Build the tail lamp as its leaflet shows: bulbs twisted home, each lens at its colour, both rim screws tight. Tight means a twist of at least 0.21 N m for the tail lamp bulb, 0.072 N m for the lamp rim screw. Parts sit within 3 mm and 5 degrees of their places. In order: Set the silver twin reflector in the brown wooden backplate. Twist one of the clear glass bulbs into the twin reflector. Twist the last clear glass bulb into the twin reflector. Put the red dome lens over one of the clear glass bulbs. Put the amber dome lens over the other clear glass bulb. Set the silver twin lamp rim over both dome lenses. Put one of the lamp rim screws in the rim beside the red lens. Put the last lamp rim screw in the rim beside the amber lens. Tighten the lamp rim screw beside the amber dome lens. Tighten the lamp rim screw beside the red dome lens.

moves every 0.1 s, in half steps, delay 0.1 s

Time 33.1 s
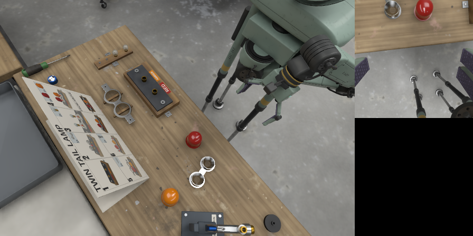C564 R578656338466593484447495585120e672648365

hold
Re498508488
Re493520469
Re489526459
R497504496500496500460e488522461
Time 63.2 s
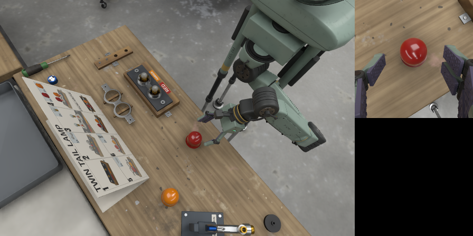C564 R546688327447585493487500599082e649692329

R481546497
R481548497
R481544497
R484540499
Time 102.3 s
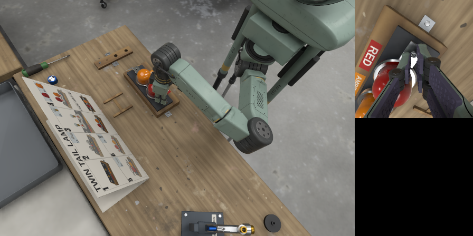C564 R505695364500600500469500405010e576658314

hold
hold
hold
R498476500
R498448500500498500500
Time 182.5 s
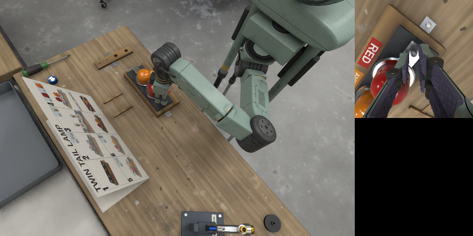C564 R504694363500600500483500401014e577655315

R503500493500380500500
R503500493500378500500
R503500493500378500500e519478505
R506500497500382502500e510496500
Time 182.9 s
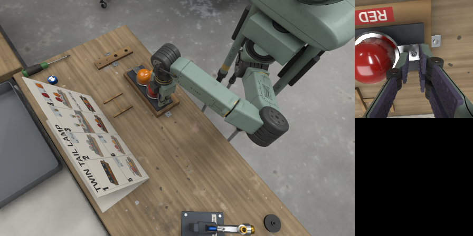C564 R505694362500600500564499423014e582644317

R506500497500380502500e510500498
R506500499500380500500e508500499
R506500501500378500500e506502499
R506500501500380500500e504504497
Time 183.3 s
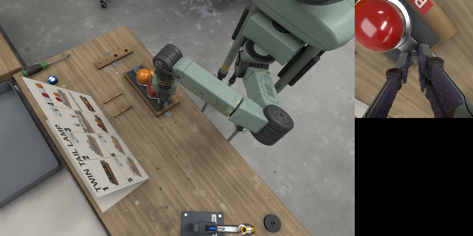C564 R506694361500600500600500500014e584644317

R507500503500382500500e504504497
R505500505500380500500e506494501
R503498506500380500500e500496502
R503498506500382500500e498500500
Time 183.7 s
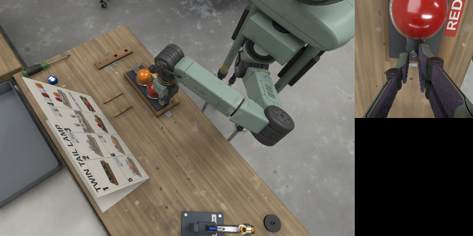C564 R507694362500600500556500583014e585643318

R501500506500378500500e500502498
R499500506500380500500e496504499
R499500506500380500500e496498501
R497502507500382500500e496498501
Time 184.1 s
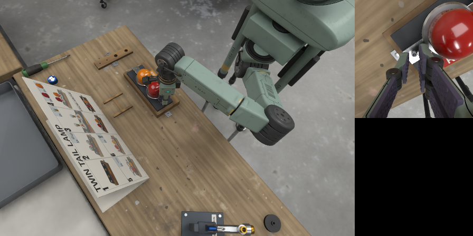C564 R508694363500600500482500598014e585644317

R497502505500386500500e491508497
R497502505500414500500e491512497
R498500502500450500486
R500500500500480500500
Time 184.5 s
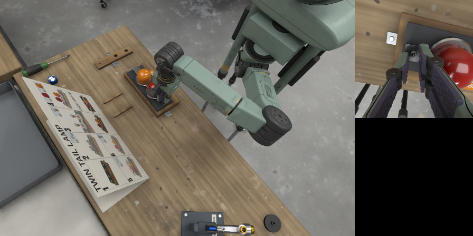C564 R507694364500600500419500558014e583645317

R500500498500494500500
hold
hold
R500500500
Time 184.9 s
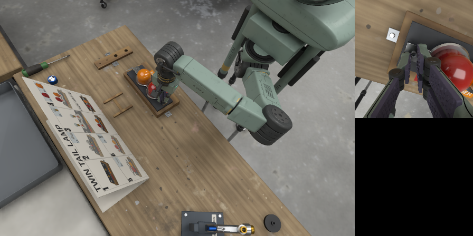C564 R507694364500600500414500550008e583644318

hold
hold
R502500498500550500500
R503500495500600500500
R503500493500622500500
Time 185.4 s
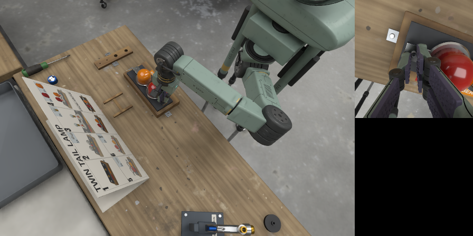C564 R507694364500600500421500561008e583646317

R503500493500622500500e494528491
R501500492500624500500e499518494
R499500492500622500500e504504497
R497500492500622500500e502504498
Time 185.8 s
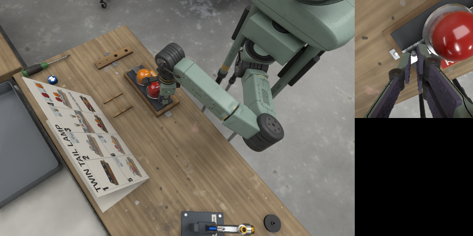C564 R508694363500600500498500600008e581653315

R497500494500622500500e502498500
R495500495500622500500e504490501
R493500495500624500500e498494502
R493500497500624500500e498500500
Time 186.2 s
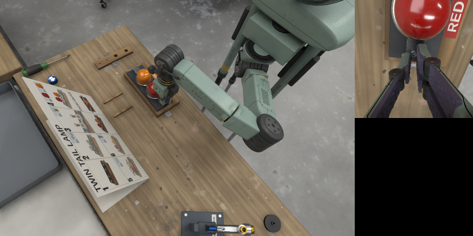C564 R507694362500600500577500564008e582653315

R494500499500624502500e498496502
R494500499500622502500e496502501
R492500501500626500500e492494503
R494500503500622500500e490506500
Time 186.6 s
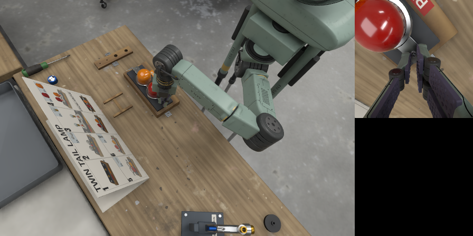C564 R506694361500600500595500469008e580652315

R495500505500622500500e494498501
R495500505500624500500e490502502
R497500507500622500500e496494503
R499500506500622500500
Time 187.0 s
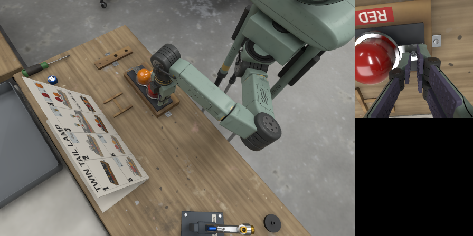C564 R505694362500600500545500411008e579653315

R501500506500618500510
R501500504500574500506
R500500502500528500500
hold
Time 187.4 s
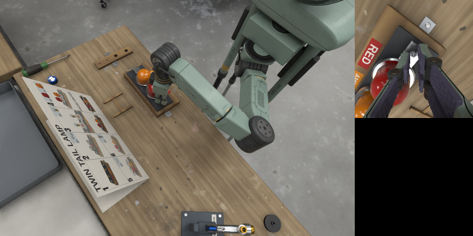C564 R505694363500600500471500404014e576657314

R500500500500492500500
R499498496500450500500e515474504
R499496494500406500500
R501498494500382500500
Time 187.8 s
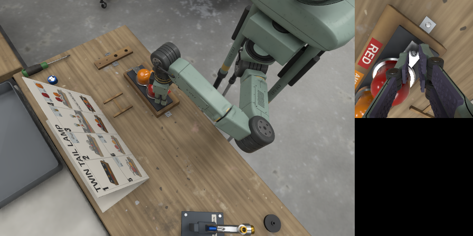C564 R504694363500600500482500402014e577655315

R503502493500380502500
R503502493500378502500e529450514
R503500495502382500500e517474507
R506500497502382500500e513486504
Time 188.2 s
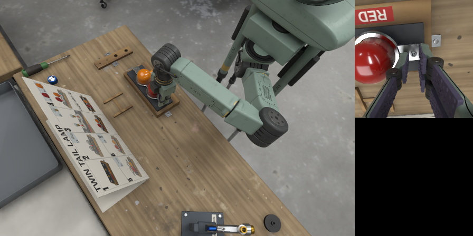C564 R505694362500600499564500423014e582645317

R506500497500380500500e510500498
R506500499500380500500e503510495
R506500501500380500500e506504497
R506500501500380500500e506500499
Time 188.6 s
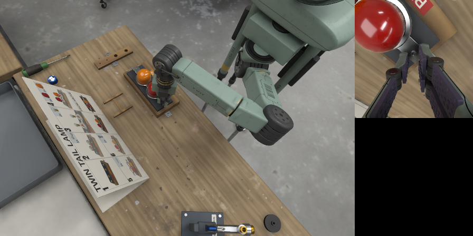C564 R506694362500600501599500510014e584644317

R507498503500378500500e506496501
R505498505500380500500e504496501
R503498506500382500500e498504498
R503498506500380500500e500500500
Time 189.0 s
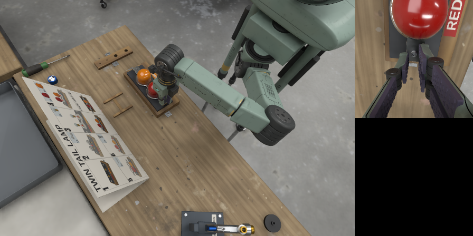C564 R507694362500600500556500583014e585644317

R501500506500380500500e498496502
R501500506500380500500e494502501
R499500506500380500500e492504499
R497502505500380500500e492504499
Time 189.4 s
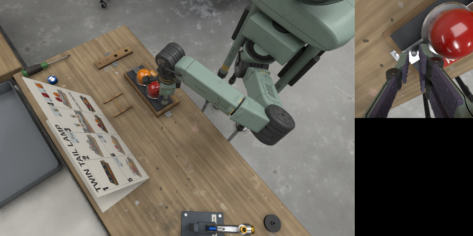C564 R508694363500600500482500598014e585644317

R497502505500388500500e492500501
R497502505500422500500e491510497
R498502502500456500500
R498502500500480500500
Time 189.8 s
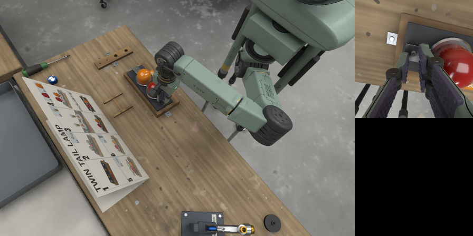C564 R507694364500600500420500559014e583645317

R500500500500490500486
hold
hold
R500500500500500500500
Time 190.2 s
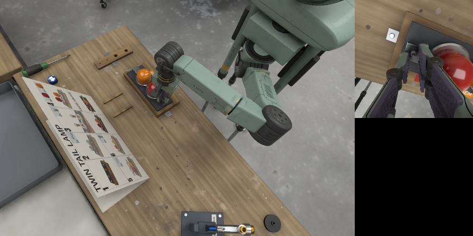C564 R507694365500600500414500551011e583644317

hold
hold
hold
hold
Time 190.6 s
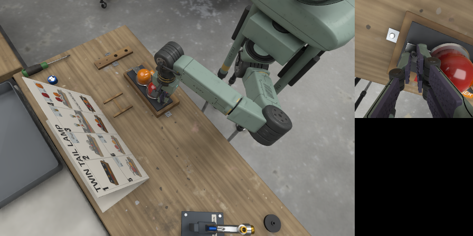C564 R507695364500600500414500551008e583644317

R502500498500550500500
R503500495500600500500e485554482
R503500493500620500500
R503500493500624500500e495526493
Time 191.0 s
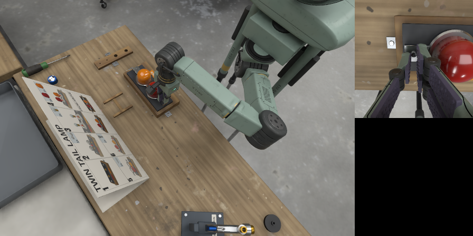C564 R507695364500600500445500584008e582649316

R501500494500622500500e504502499
R499500492500622500500e504500499
R497500492500624500500e502498500
R497500494500622500500e498506498
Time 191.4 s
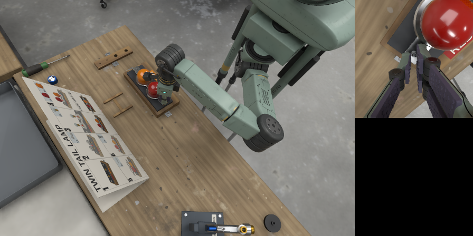C564 R508695363500600500531500595008e582653314

R495500495500622500500e500500500
R493500495500624500500e498500500
R493500497500622500500e496494503
R494500499500622500500e499488504
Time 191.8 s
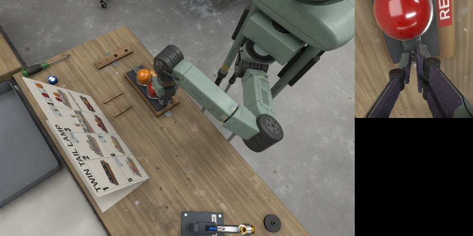C564 R507695362500600500594500535008e581653314

R492500499500624500500e494500501
R492500501500622500500e494498501
R494500503500622502500e494504499
R495500505500626502500e496494503
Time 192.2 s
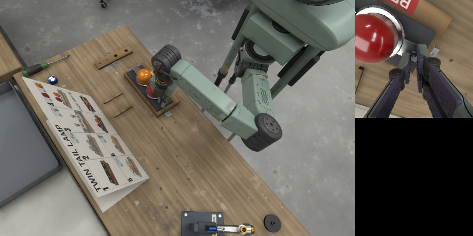C564 R505695362500600500579500439008e580653315

R495500505500624500500e496494503
R497500507500624500500e494500501
R499500506500624500500
R499500506500614500510
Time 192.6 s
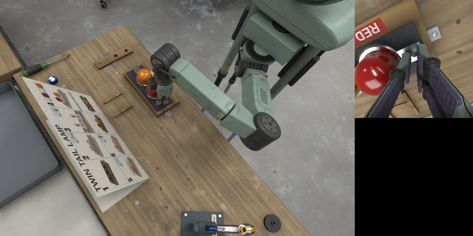C564 R504695363500600500513500401008e579652315

R501500504500574500506
R500500502500530500500
hold
R500500500500492500500
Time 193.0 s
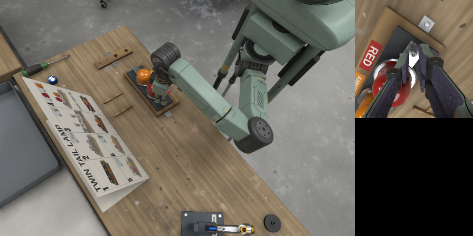C564 R504695364500600500469500405014e576658314

R499498496500450500500e515474504
R501496494500406500500
R501498494500382500500
R501500494500380500500
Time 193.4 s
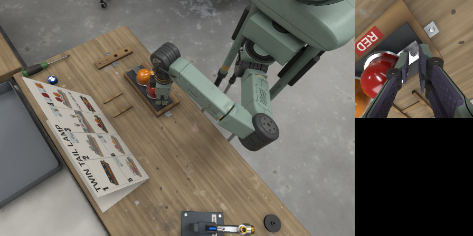C564 R505694363500600500513500401014e578653315

R503502493500378502500
R505500495500380502500e519474507
R506500497500378500500e515484504
R506500497502380500500e508500499
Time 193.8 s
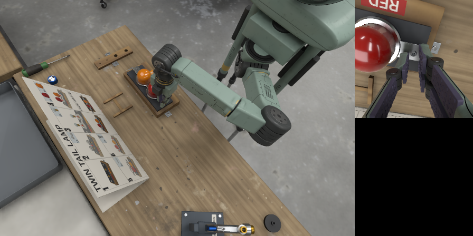C564 R505694362500600500590500457014e583644317

R506500499500380500500e508500499
R506500499500380500500e508496501
R506500501500380500500e506500499
R507500503500382500500e504504497
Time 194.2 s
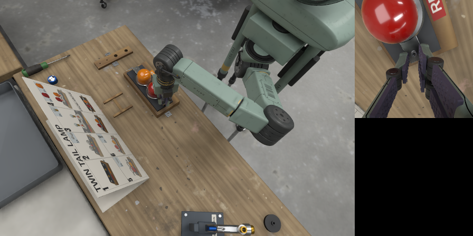C564 R507694361500600500595500533014e585644317

R505498505500382500500e502500500
R503498506500378500500e500500500
R503498506500378500500e500496502
R501500506500378500500e498500500
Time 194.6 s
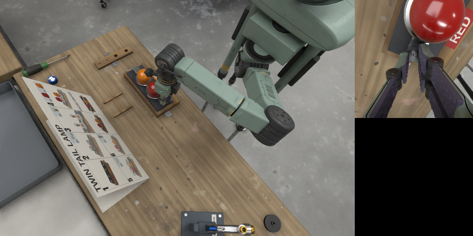C564 R507694362500600500537500593014e585644317

R499500506500378500500e496500501
R499500508500380500500e496498501
R497500507500380500500e492504499
R497502505500386500500e496494503
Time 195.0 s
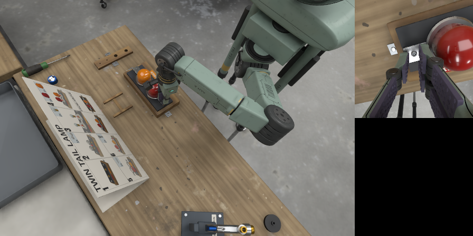C564 R507694364500600500442500581014e584644317

R496504503500422500500e496500501
R498502502500456500500e493514495
R498502500500480500500
R500500498500490500486
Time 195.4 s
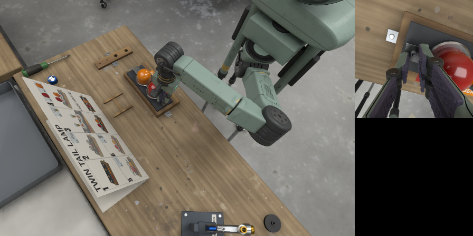C564 R507695365500600500415500553014e583645317

hold
hold
R500500500
hold
